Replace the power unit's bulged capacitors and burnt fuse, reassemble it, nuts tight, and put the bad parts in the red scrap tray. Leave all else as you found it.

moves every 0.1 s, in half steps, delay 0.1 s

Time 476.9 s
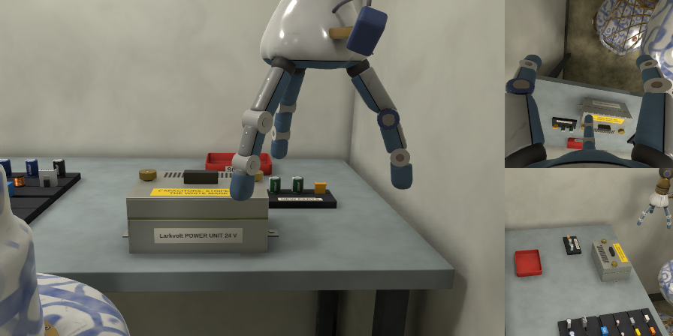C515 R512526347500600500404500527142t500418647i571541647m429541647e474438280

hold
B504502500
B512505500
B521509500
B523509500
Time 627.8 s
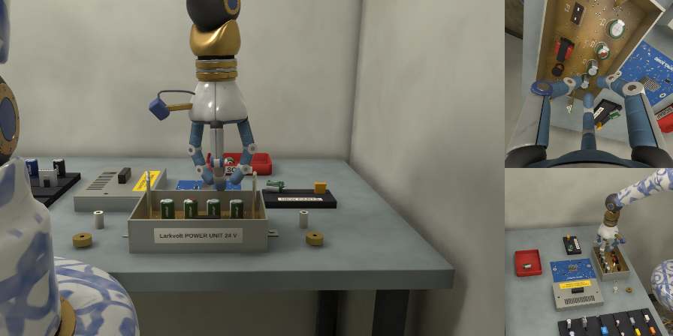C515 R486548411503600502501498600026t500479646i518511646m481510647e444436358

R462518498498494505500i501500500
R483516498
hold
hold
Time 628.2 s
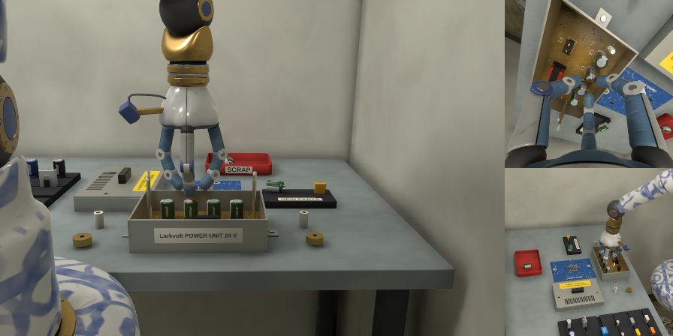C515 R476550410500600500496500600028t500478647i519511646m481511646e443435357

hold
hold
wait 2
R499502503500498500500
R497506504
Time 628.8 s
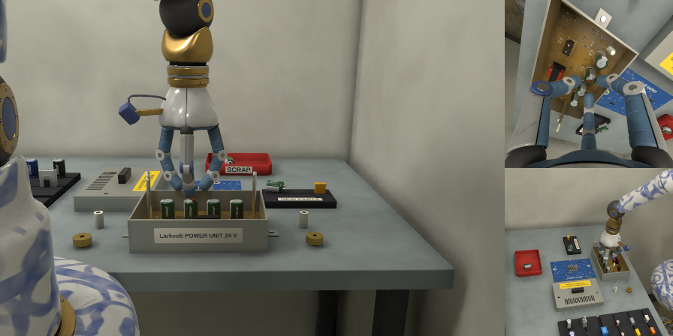C515 R476550410500600500496500600028t500478647i519511646m481511646e443435357

R497508504
R499508503
R500510500
R500514500
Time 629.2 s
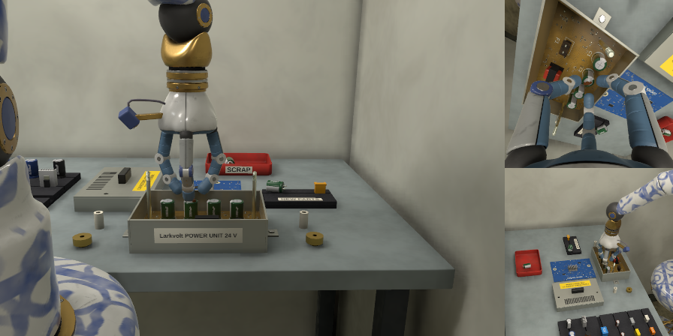C515 R476552411500600500495500600028t500478647i519511646m481511646e443436359

R500518500
R500520500
R500518500
R499512498
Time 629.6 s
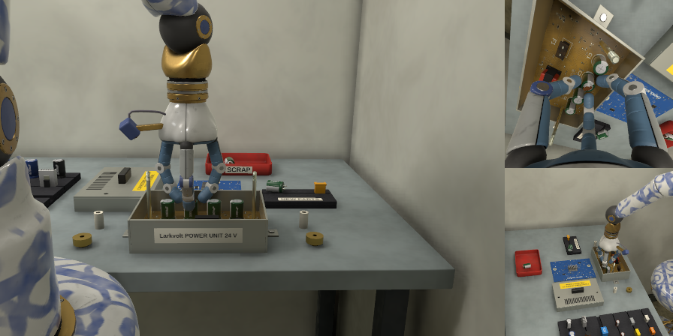C515 R476556411500600500495500600028t500478647i519511646m481511646e443438362

hold
hold
hold
Rt500505500i497497500m504498500
hold
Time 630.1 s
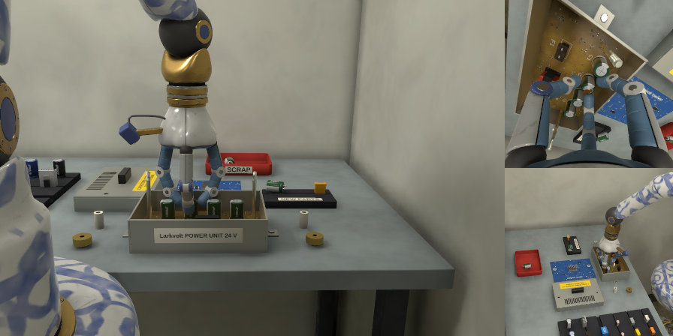C515 R476557411500600500495500600028t500478647i518511646m481511646e443438362

Rt500505500i496497500m504498500
Rt500501500i496497500m502499500
Ri496498500m500500499
Rt500501500i499500500m501499500
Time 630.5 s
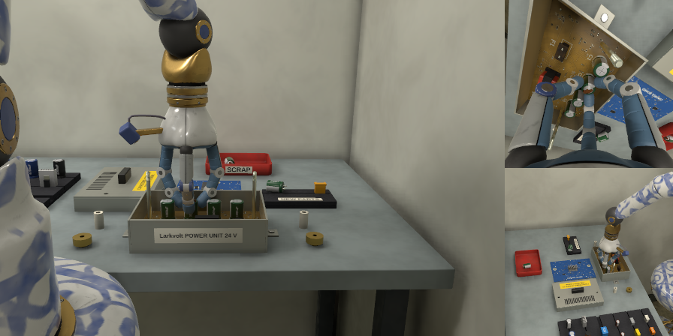C515 R476557411500600500495500600020t500482647i514508647m484510647e443438362

Rt500511495i489493493m513492493
Rt500519490i480488486m523486486
Rt500520490i478487485m524486485
Rt500518490i479488486
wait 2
R501490502
R501472502
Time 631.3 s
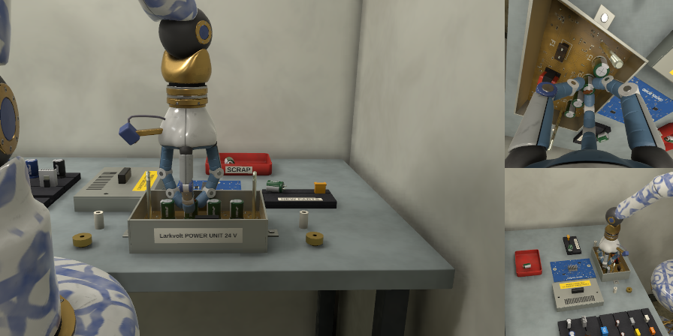C515 R476557411500600500495500600015t500484646i513507645m485509646e443438363

R500452500t500519490i478488485m524484484
R499440498t500521488i475487482m527483480
R503446510500498500500t500519490i478488485m524484483
R508460530503496498500t500521488i475487482m526482480
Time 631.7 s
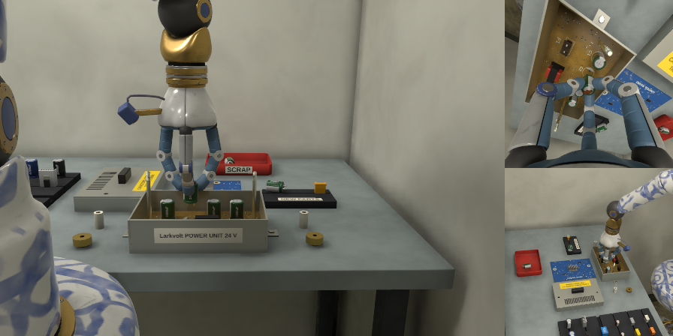C515 R476548411500600501495499600015t500485646i512507645m485509646e443435357

R515476556508494498500t500520489i477487484m525483482
R523484581511490496500t500517491i480489487m522485485e498520542
R525488598514490497500t500519490i478488486m524484484e500528553
R525492603516490496500
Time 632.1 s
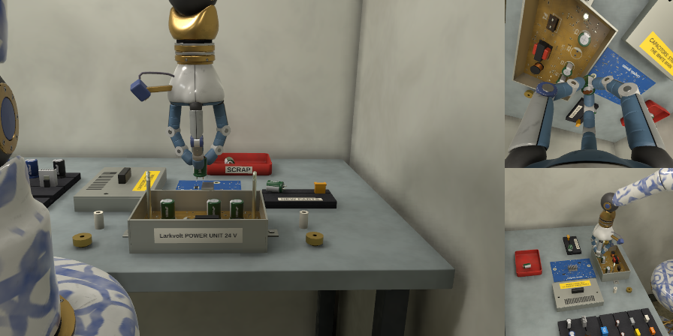C515 R479542423502600506490494599015t500485646i512507645m485509646e443437360

R528496603515490494500t500521488i475487483m527482480
R527498602515488494500t500523486i473485480m529481477
R527500602518488495500t500525485i472485478m531480475
R528500603518490495500
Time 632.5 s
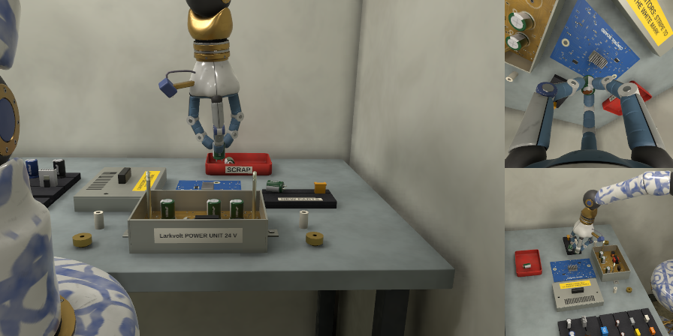C515 R485541446504599516482485597015t500485646i512507645m485509646e445444372

R528502603517490493500
R528506603517490493500
R527508602517490493500e520562553
R525510603516490491500
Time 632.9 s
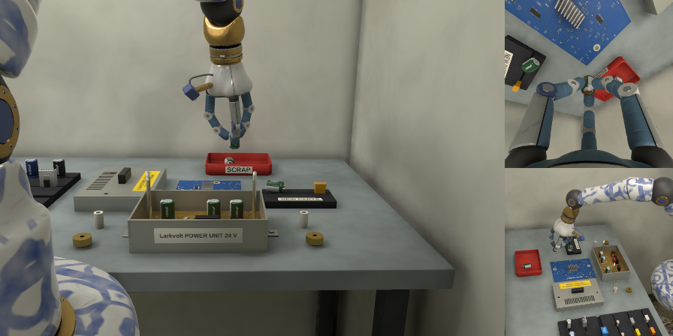C515 R491541469507596527474476593015t500485646i512507645m485509646e451455384

R525512603516490491500
R527516602517490493500
R524522588515490494500
R516526562511494496500
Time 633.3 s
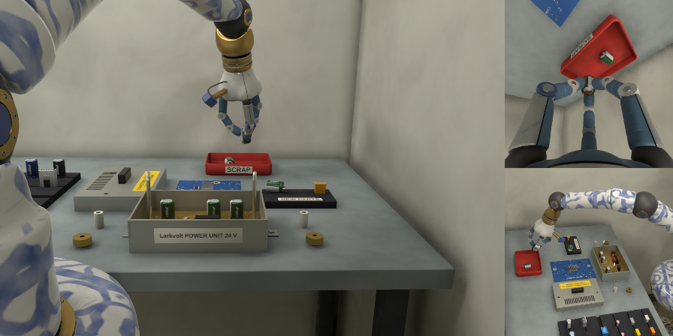C515 R497544491510592537465469588015t500485646i512507645m485509646e457473395

R508520535510496497500
R503510514505498497500
R502502503t500522487i475487482m528481478
Rt500517491i481490488m523484484
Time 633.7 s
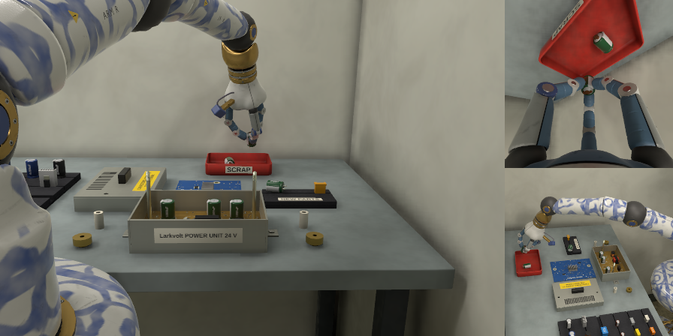C515 R499548500511590542461465585015t500485646i512507645m485509646e461483399

hold
hold
R502512499
R503528496
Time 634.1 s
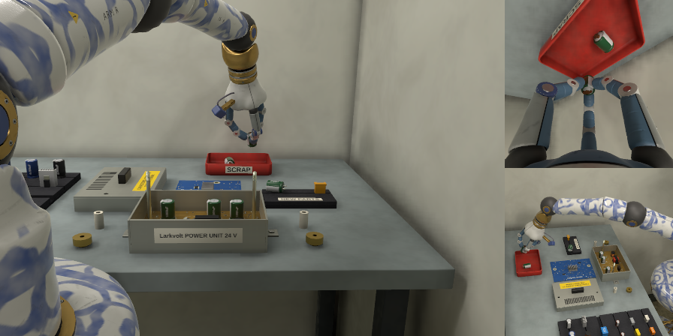C515 R499548500511590542461465585015t500484646i512507645m485509646e461483399

R503538496
R501538497
R500532500
R500522500
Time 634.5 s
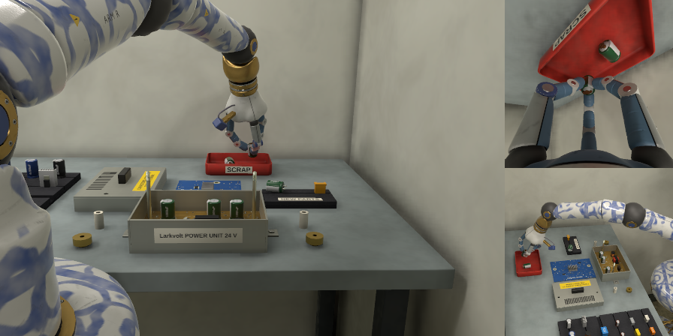C515 R500555500511590542461465585015t500484646i512507645m485509646e461485399

R500510500
R500502500
hold
hold
Rt500509496i490495495m512491493
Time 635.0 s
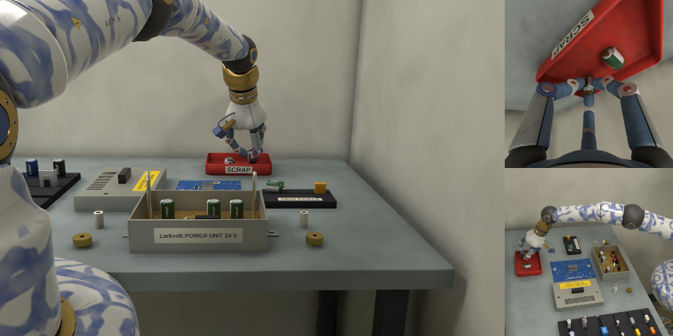C515 R500558500511590542461465585015t500484646i512507645m485509646e461486400

Rt500501500i499500500m501500500
Rt500499500i501500500m499500500
Rt500499500i501501500m499501500
Rt500498499i501501499m499500499
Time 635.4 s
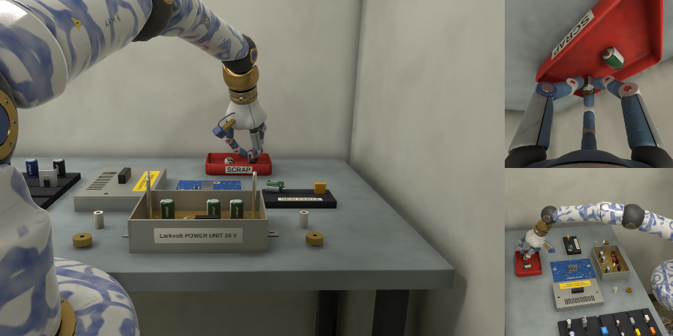C515 R500558500511590542461465585019t500482647i513508646m483510647e461486400

Rt500498499i502501499m498501499
Rt500493499i506504500m495503499
Rt500494500i507504501m496503500
Rt500496501m497502501
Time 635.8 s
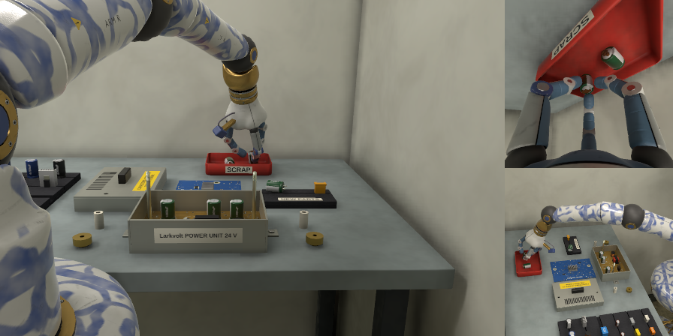C515 R500558500511590542461465585028t500478646i517510645m480512646e461486400

hold
hold
hold
R500492500
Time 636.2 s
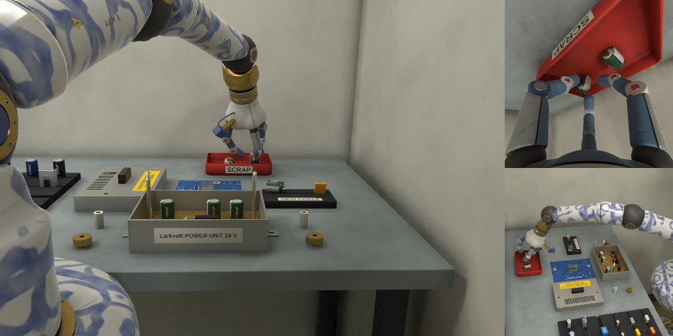C515 R500558500511590542461465585034t500475647i521512646m478513647e461486400

R500482500
R499472498
R501464497
R501462490497506499500
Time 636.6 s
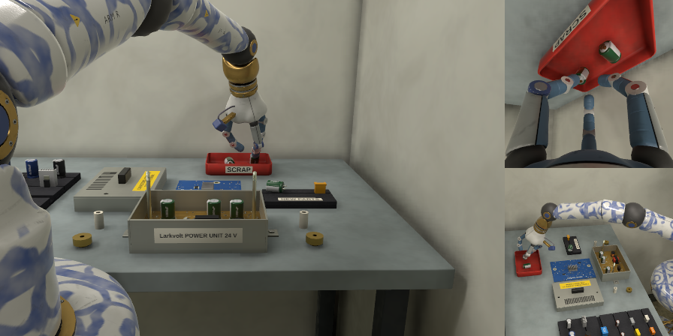C515 R500554500511590542461465585034t500475647i521512646m478513647e461484399

R506464474491518496500
R509472451484532493500
R515480428480544488500
R517488412477552483500
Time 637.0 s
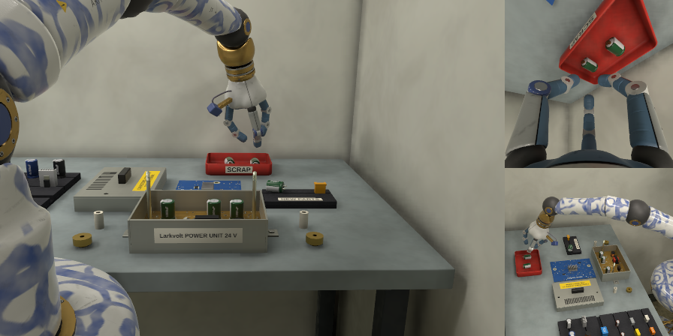C515 R502547492521592532475473593034t500475647i521512646m478513647e457479398

R519492407477554479500e430488498
R521500406481554474500
R521506406484552472500
R519512407487552468500
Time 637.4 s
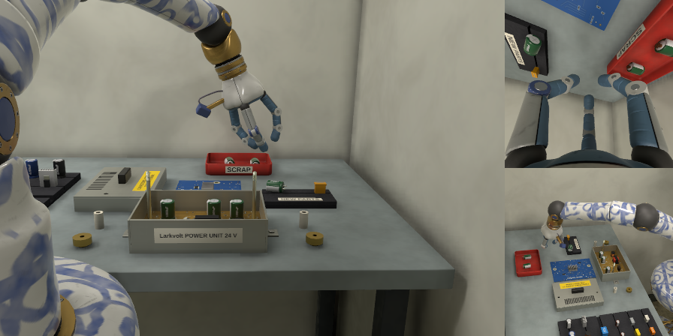C515 R507546471543590506511488599034t500475647i521512646m478513647e443474397

R520520409489550467500
R515524425491542468500
R511528450494530473500
R506524474497518483500
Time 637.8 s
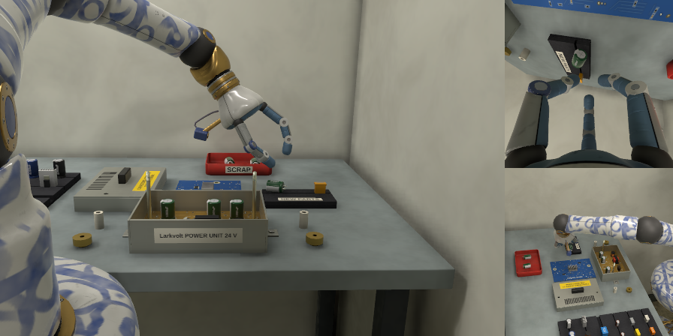C515 R511550453561578484540488591034t500475647i521512646m478513647e430479397

R503512489498508492500
hold
hold
hold
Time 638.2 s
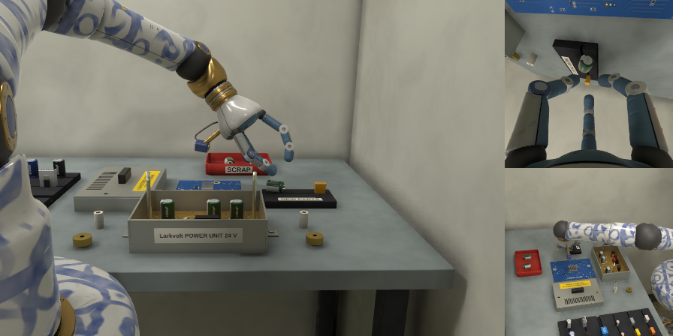C515 R511552450564574479544486589034t500475647i521512646m478513647e427484399

Rt500485500i493496501m507496501
hold
Ri493496501m507496501
Ri493495501m508495500
Ri492495499m509494498
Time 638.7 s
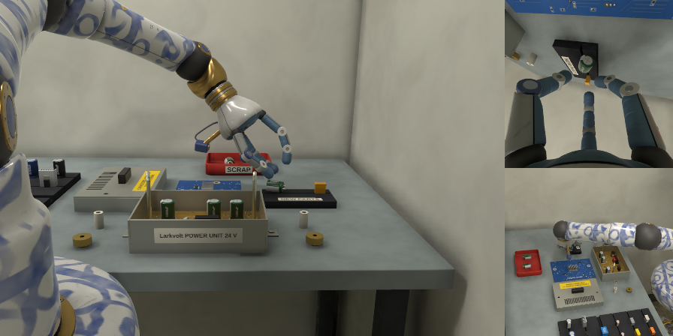C515 R511552450564574479544487589034t500461647i515509647m484510648e427484399

hold
hold
hold
hold
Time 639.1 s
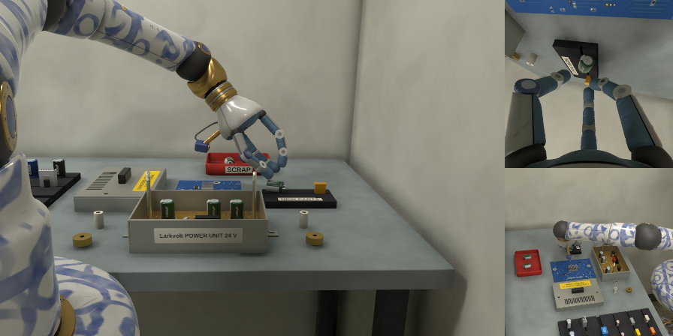C515 R511552450564574479544487589022t500460647i508504647m492504647e427484399

R500514500m501500500
R503526501
R503528501
R500522500
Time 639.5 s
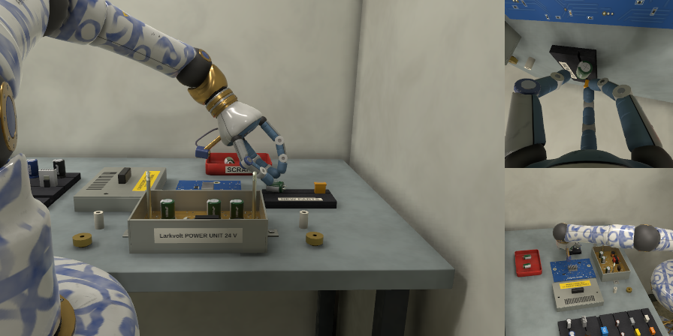C515 R512556450564574479544487589022t500461647i508504647m492504647e428485399

R500518500
R500512500
R500506500
hold
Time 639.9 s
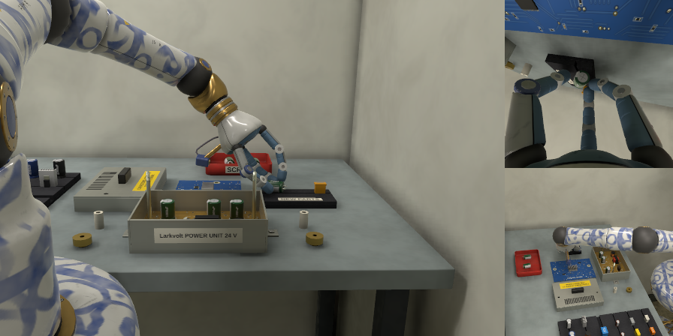C515 R512559450564574479544487589022t500461647i508504647m493504647e428488400

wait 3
R500502500
R500504500
R500506500
R500506500
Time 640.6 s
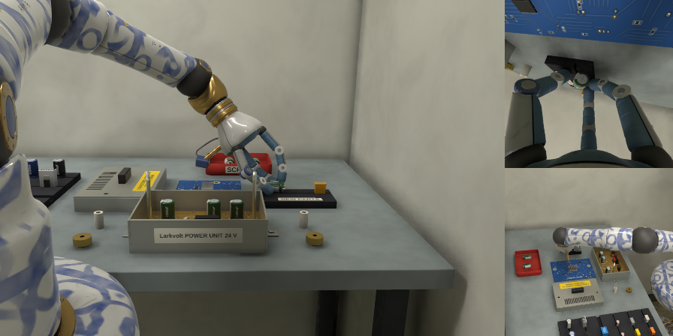C515 R512560451564574479544487589022t500461647i508504647m493504647e428488400

R500500500
hold
Rt500501500
hold
Rt500501499
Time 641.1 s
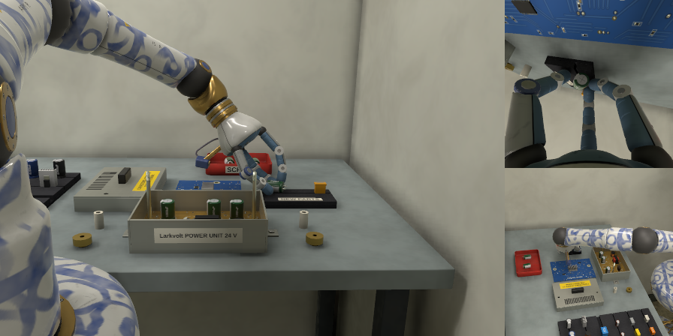C515 R512560451564574479544487589021t500461646i508504647m493504647e428488400

Rt500501499
R501498497
R500498496t500499501
R500498496
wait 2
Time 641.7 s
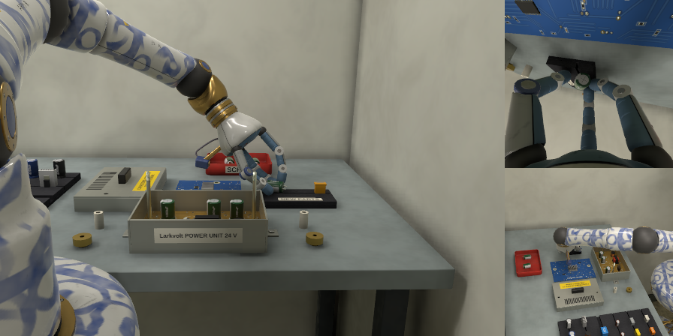C515 R512560450564574479544487589021t500461647i508504647m493504647e427488400

hold
Rt500505501
hold
Rt500505501
Rt500506500
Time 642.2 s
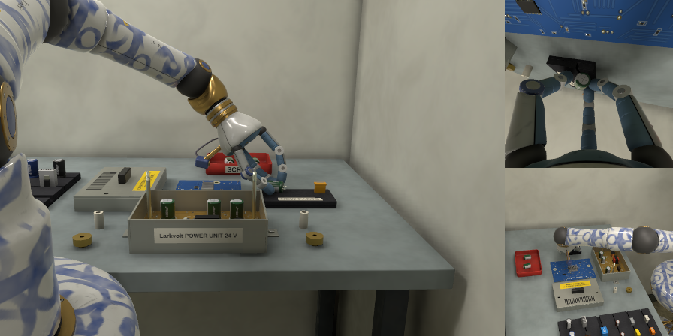C515 R512560450564574479544487589019t500465648i508504647m493504647e427487400

Rt500507499
Rt500507499
Rt500507499
Rt500507499i499499500
